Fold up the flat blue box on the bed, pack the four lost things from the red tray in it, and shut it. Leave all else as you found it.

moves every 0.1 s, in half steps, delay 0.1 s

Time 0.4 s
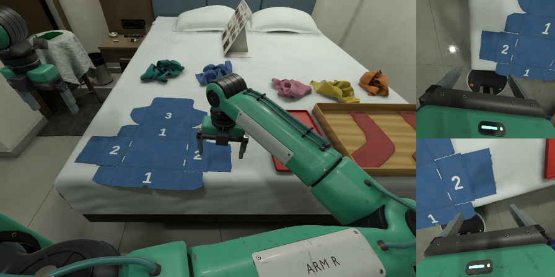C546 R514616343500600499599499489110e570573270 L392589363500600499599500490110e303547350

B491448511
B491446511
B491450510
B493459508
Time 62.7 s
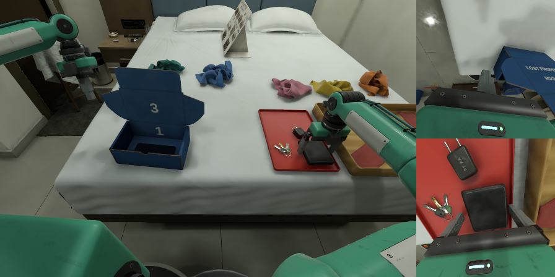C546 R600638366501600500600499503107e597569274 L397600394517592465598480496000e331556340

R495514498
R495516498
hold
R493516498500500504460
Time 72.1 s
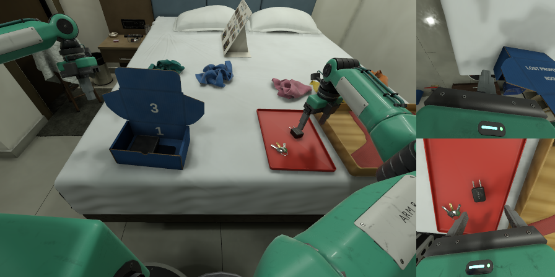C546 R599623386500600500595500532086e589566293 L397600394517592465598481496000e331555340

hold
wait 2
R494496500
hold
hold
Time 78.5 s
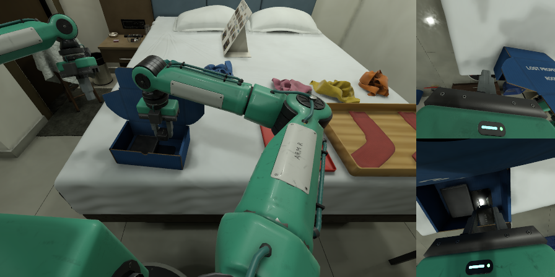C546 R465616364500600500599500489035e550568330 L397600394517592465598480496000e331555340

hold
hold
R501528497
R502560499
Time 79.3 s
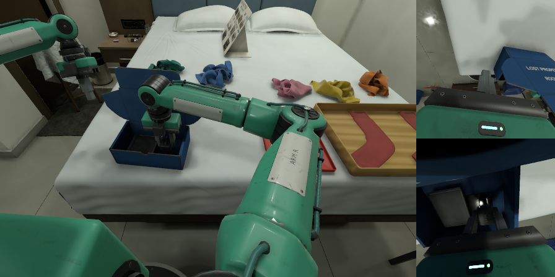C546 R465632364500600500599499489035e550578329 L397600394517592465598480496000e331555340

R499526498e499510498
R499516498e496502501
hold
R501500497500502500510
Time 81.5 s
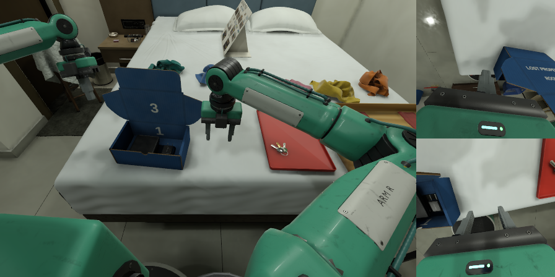C546 R517614359500600500600500499065e587566296 L397600394517592465598480496000e331555340

R625508518499480498507e533494442
R622516517499480498500e527492449
R621522518500482500507
R619528518502482499500
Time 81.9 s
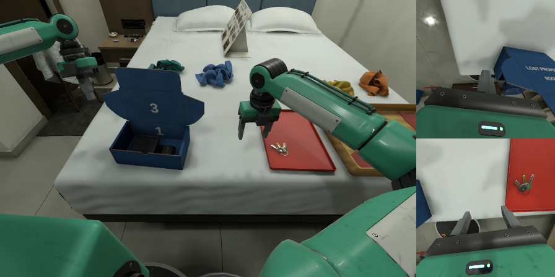C546 R544617363499600499599501514079e593565283 L397600394517592465598480496000e331555340

R616532517501482497504
R596526514501484497500
R570518509499488498500
R545510506502492499500
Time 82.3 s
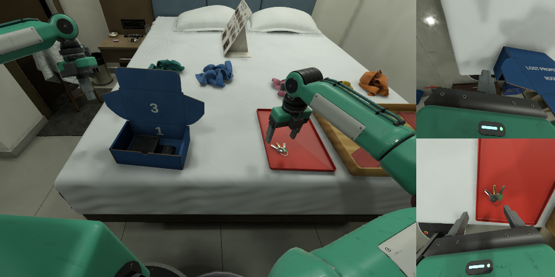C546 R568623367500600500597500526083e595567278 L397600394517592465598481496000e331555340

R525506503502496499500
R511502500
hold
hold
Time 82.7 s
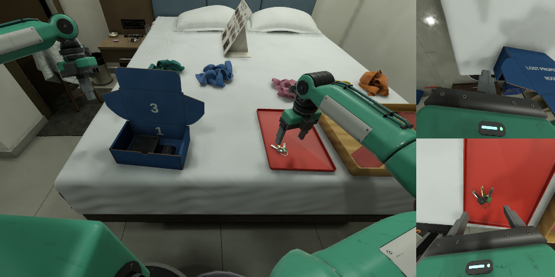C546 R573625368500600500596500529083e596567278 L397600394517592465598480496000e331555340

hold
hold
R497496499500498500500
R496496500
hold
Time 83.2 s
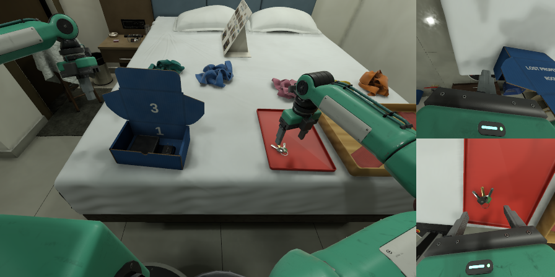C546 R573625368500600500596500529083e596567278 L397600394517592465598481496000e331555340

hold
hold
R496504501500516500500
R494510502500532500500
R493512503500536500500e497500508
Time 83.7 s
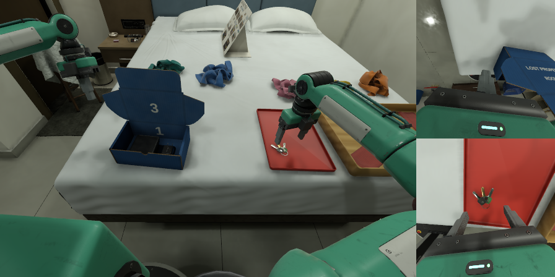C546 R573626368500600500598500521083e595568279 L397600394517592465598480496000e331555340

R494512502500536500500e495500510
R495512504500536500500e495504510
R494514502500536500497
R493512503500536500500
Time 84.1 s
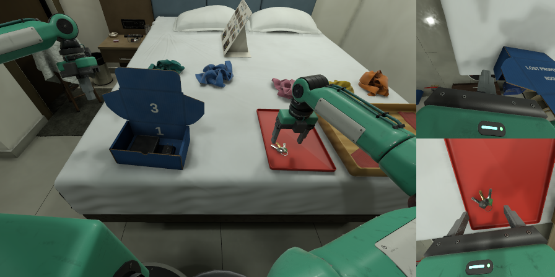C546 R572629369500600500600500493082e595568280 L397600394517592465598481496000e331555340

R493510503502536499500
R493512503502536499500
R493512503500536500500
R494512502500536500500
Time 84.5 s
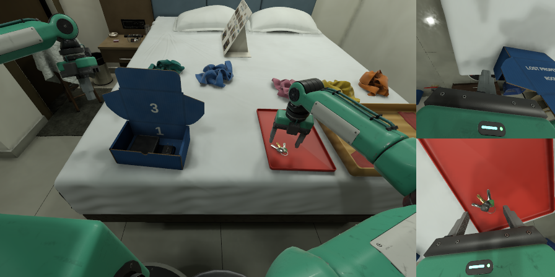C546 R570632370500600500594500466080e594570281 L397600394517592465598480496000e331555340

R494514502500534500497
R496524501500524500497
R496534500500512500500
R497530499
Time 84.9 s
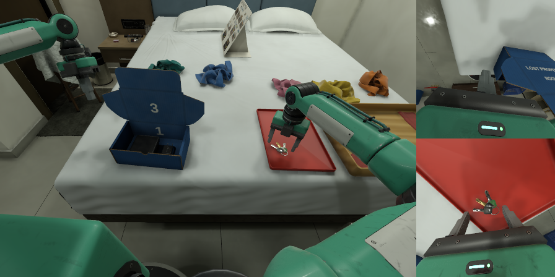C546 R570637371500600500584500446077e593572282 L397600394517592465598480496000e331555340

R499518498500502500500
R499508498
hold
hold
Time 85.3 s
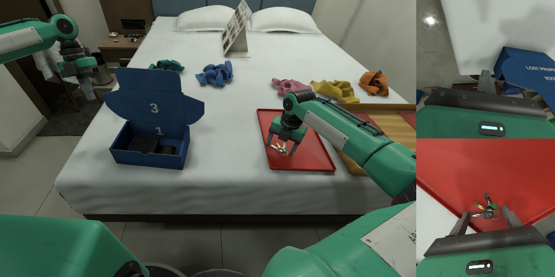C546 R570641371500600500584500445077e593573282 L397600394517592465598480496000e331555340

R497498499
R497496499
hold
R499496498502500499460
R499496498502500499460
R499498498500500500460
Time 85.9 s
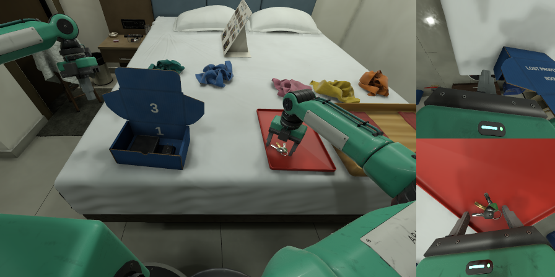C546 R570641371500600500584500445068e593573282 L397600394517592465598480496000e331555340

R499498498500500500490
R499498498500500500490
R499498498500500500490
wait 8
R499472498e500486504
R495442498500498500500
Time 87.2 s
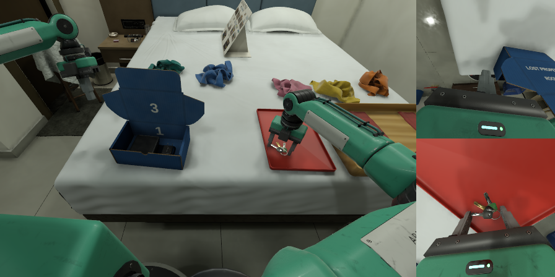C546 R570640371500600500584500445068e593571282 L397600394517592465598480496000e331555340

R469422491500492500500
R437418481500486500500
R406436474500480500500
R388462470500476500500
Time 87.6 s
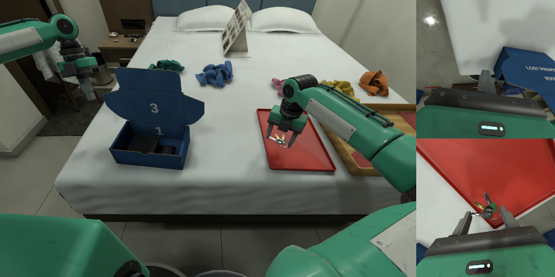C546 R560624369500600500588500452068e594568282 L397600394517592465598481496000e331555340

R379474470500474500500e485496534
R378476468500474500500e480496542
R377476466498474501500e476500548
R376476468498474501500e469502557
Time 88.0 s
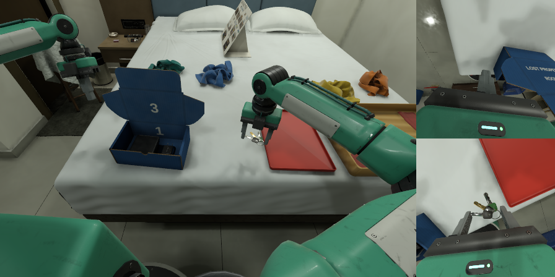C546 R534619362500600500595500470068e590567290 L397600394517592465598480496000e331554340

R376478473500476500500e459502567
R374482480500480500500e452502574
R375488493500486500500e438502584
R373494504501492502500e425502589
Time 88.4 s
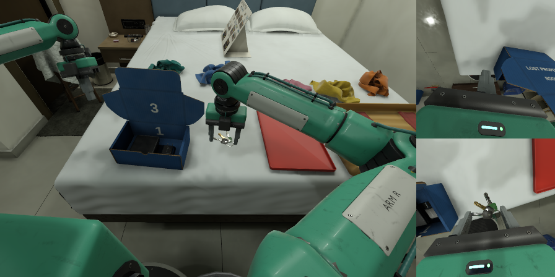C546 R507615357501600500599499486068e579567306 L397600394517592465598480496000e331555340

R372500513
R374502519
R375504520
R377504520
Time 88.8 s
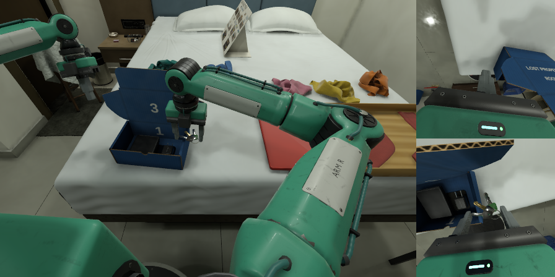C546 R479615361500600500599500489068e559569325 L397600394517592465598480496000e331555340

R377504520e392504563
R381504518e392500554
R401502515e406502541
R425500512e431502527
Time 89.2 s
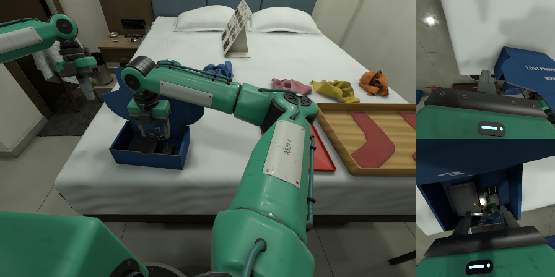C546 R452617365501600500599499489068e537569336 L397600394517592465598480496000e331554340

R452500508e453502516
R472500505e471504509
R487498501e486502503
Re496498501
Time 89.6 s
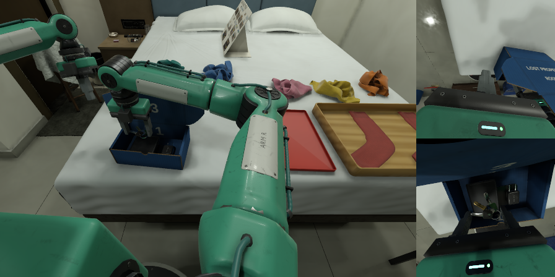C546 R442617367500600500599500488068e530569339 L397600394517592465598480496000e331554340

hold
R504498499
hold
hold
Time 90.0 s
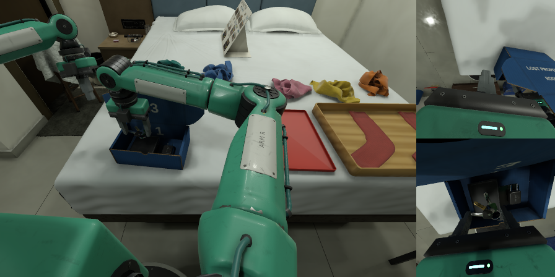C546 R442617367500600500599500488068e530568339 L397600394517592465598480496000e331555340

R504498499
hold
hold
hold
R504522499
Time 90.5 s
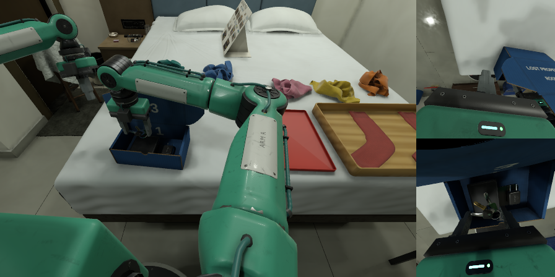C546 R443617367500600500599500489068e530568339 L397600394517592465598480496000e331555340

R504548500
R503558501
R502554499
R501544497
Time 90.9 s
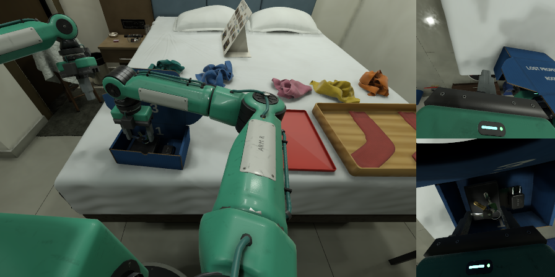C546 R443627367500600500599500489068e530575338 L397600394517592465598480496000e331555340

R501532497
R500520500
R501512497
R501504497
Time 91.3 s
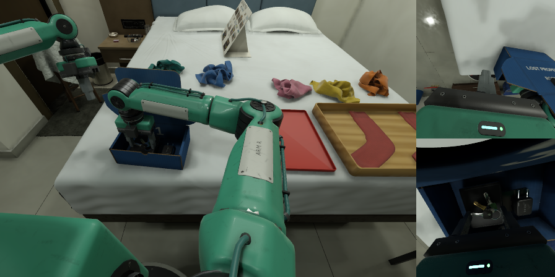C546 R443634367500600500599500489068e530578337 L397600394517592465598480496000e331555340

R502500499500500500510
R502498499500500500509
hold
hold
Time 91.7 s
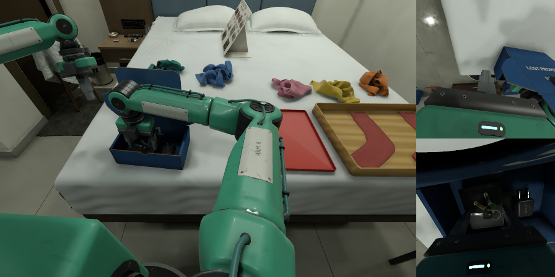C546 R443634367500600500599500489077e530578337 L397600394517592465598480496000e331555340

hold
hold
R499474498
R501444497500500500497
R503414497e502456506
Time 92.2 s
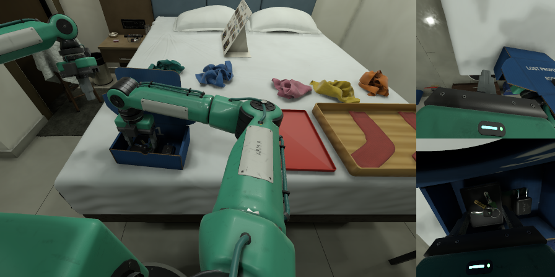C546 R443629367500600500599500489074e530576338 L397600394517592465598480496000e331555340

R507392497500500500484e507440506
R517384494
R527386492498500501480
R535388491
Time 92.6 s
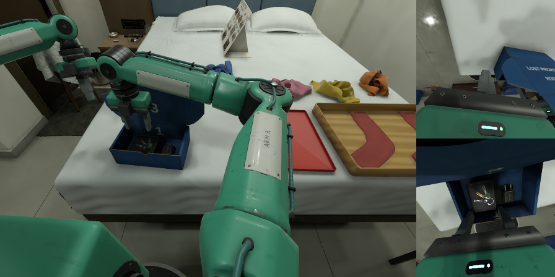C546 R446604367500600500599500489038e533563338 L397600394517592465598480496000e331555340

R541390489500500500481e531416486
R545390493e533398481
R549392500500500500489e533404474
R554400511e532416471
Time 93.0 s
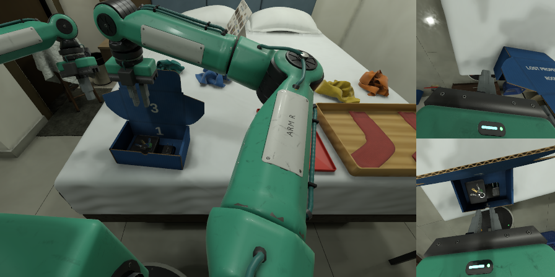C546 R456580366500600500599500488006e541543334 L397600394517592465598480496000e331555340

R556406523499500498494e523428472
R552424551e508450482
R541450574e489464494
R525482576e478474500
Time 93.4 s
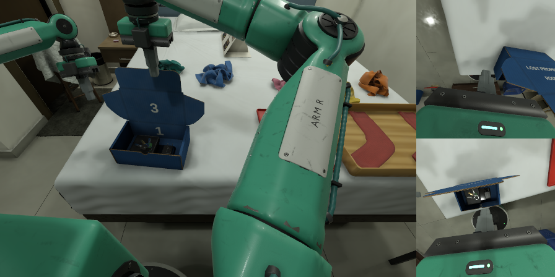C546 R467564377500600499599500488000e543530329 L397600394517592465598480496000e331555340

R511502562e475490508
R505514535
R502520510
R500524500
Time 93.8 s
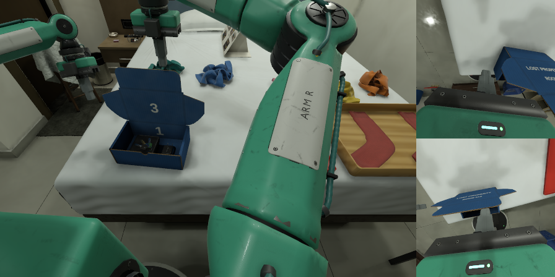C546 R468567386500600499599500488000e540529330 L397600394517592465598480496000e331555340

R500522496
R501516491
R499508481
R497510458
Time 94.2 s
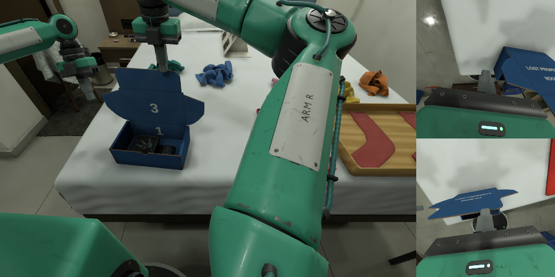C546 R468569384500600500599500488000e542531330 L397600394517592465598480496000e331555340

R493518438
R494528436e526510490
R495540444e522512491
R496554456
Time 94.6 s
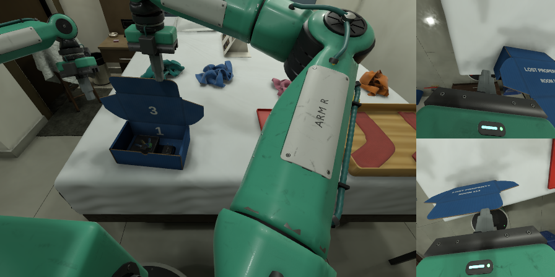C546 R467572371500600501599500488000e547531328 L397600393517592465598480496000e331555340

R498566467
R498568477
R498564484
R500562494
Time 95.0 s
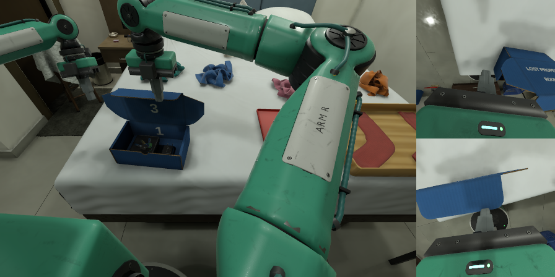C546 R466586366500600500599500488000e550537328 L397600394517592465598480496000e331555340

R502560506
R502552516e498524507
R503542520
R501526515
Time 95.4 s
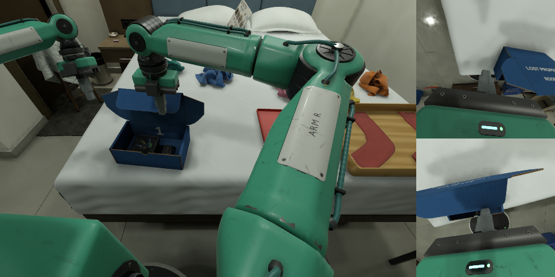C546 R467597369500600500599500489000e550543329 L397600394517592465598480496000e331555340

R501508504
R499472485
R497438471
R498414479
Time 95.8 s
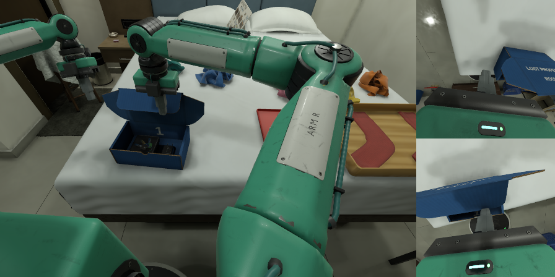C546 R466592367501600500599499488000e550540329 L397600394517592465598480496000e331555340

R509408495e500458489 L501498497
R548430501495500504500e529476476 L506498498
R590460500490500508500e564504460 L510498498
R614490501487500511500e576524453 L514498497
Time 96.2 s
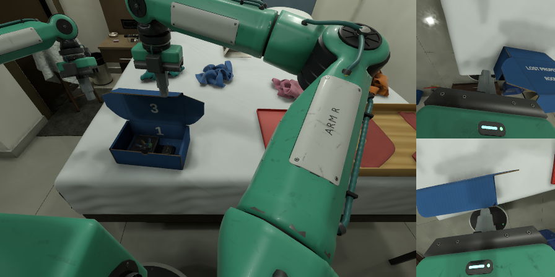C546 R476577367498600496599502488000e557535323 L398600394517592465598480496000e332555340

R616510507484502513500e574534452 L514496497
R605528517478502515500 L512498498
R593540530476502516500 L510498498
R573556549477504518500 L510500498498500501500
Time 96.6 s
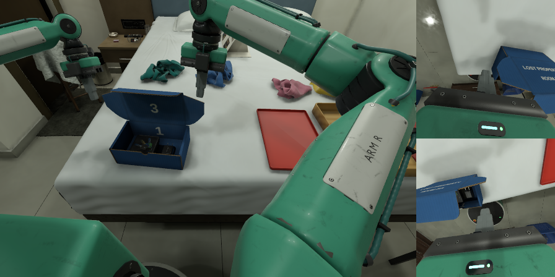C546 R500583371486597481598512486000e570544315 L400600393517592465598481496000e333555341

R548568559477504518500 L509498496
R519570544483502511500 L509498496
R497560525491500505500e478526521 L507498497
R488540509 L505496496
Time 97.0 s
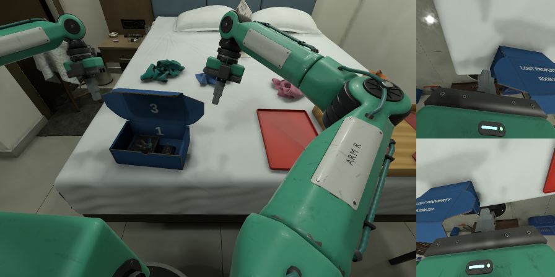C546 R506598381476592468596520482000e567553319 L403600393516592464598481496000e335555342

R489524500
R493510498
R497502499 L499500498
hold
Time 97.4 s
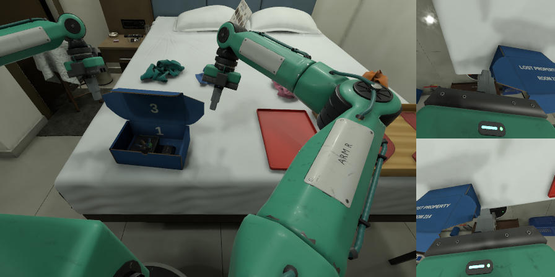C546 R505601381476592469596519482000e567554319 L403600393516592464598481496000e335555342

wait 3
R497498499
R495498498
hold
R499498498
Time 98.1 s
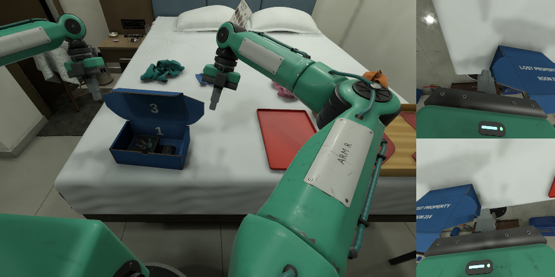C546 R504601381476592469596519482000e567554319 L403600393516592464598481496000e335555342

hold
hold
R489498498 L511498496
R478498498 L521498492
R478498498 L521498494
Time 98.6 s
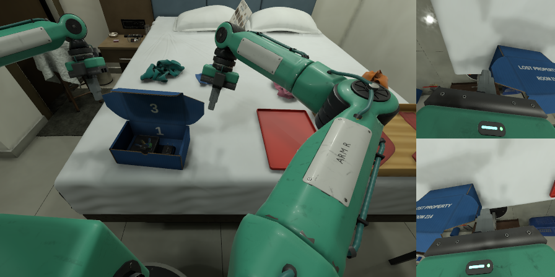C546 R502601381476592469596519482000e565554320 L405600393516592464598481496000e336555342

R483498496 L514498492
R488498479498500501500 L508500476497500499500
R484500459496500501500 L507500457496500500500
R476500449492500501500 L511502444492500501500
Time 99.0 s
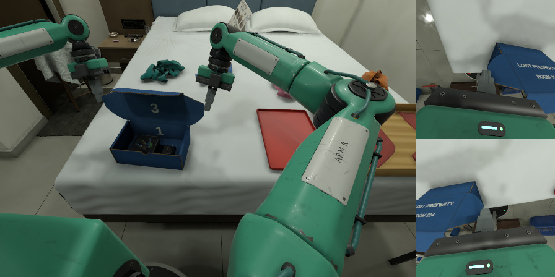C546 R499601377476592468596519482000e567555319 L407600388516591463598481496000e335555341

R472502449488500502500 L517502444487498501500
R464502456482500503500 L524504450483498500500
R458502463478500504500e487510510 L530504454479500502500e521508511
R452502471478500504500e471508524 L538502460477500502500
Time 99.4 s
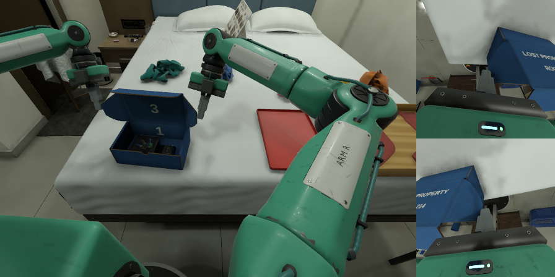C546 R492601368474586457596518479000e566557320 L412600377515586452598482499000e335557342

R449502479475500503500e462512530 L545500467477500500500
R448502488475500503500e455514534 L546500476477500500500e529506514
R453500495480500503500 L543500483479500502500e550516519
R473498497488500502500 L527500492486500503500
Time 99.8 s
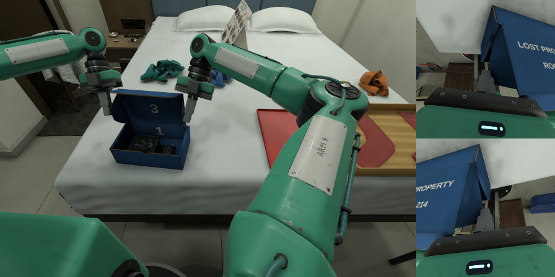C546 R482602365473577442596516477000e557559327 L421601372514577438599484502000e344559345

R490496497
hold
L500500496
R499500498 L500500496
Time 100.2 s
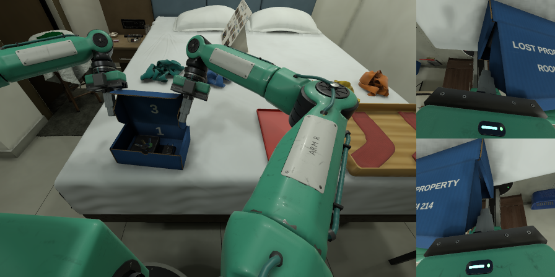C546 R480602365472576441596516476000e556559327 L422601372514576436599484502000e345560346

R502506489502502499500 L498506488502502499500
R503514480506502500500 L495514481506502498500
R501526474525500497500 L494526474525500497500
R498536473543500494500 L495536472541500495500
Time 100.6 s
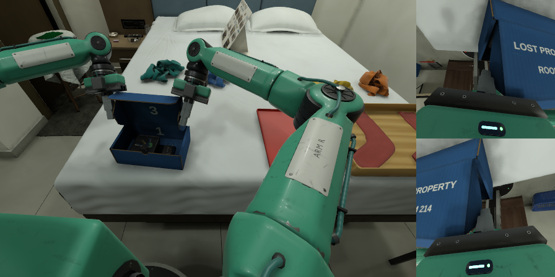C546 R481605361473581448596517477000e561560324 L422604369514581443599483500000e340560344

R498540473551500493500 L495542472549500494500
R498544477551500493500 L495546476551500493500
R498546484550500496500 L497548482551500493500
R501542487547500495500e532498471 L497544486545500495500
